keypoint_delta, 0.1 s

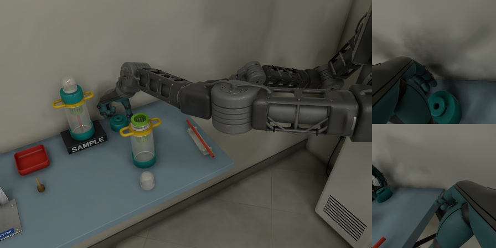R 54 704 944, -57 58 -59, -72 0 69, 96, tips 15 -12 123, 21 106 124, 4 106 125, -13 107 122. L -239 682 850, 1 100 0, 94 -1 -35, 72, tips 15 -3 124, 24 -90 125, 6 -91 125, -10 -41 66. Base. Camera 727, 0 65 76, 100 0 0

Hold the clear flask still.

R500500499 L499519500491500503509500497t500495500i500505500m500505500r500500500 B500500500
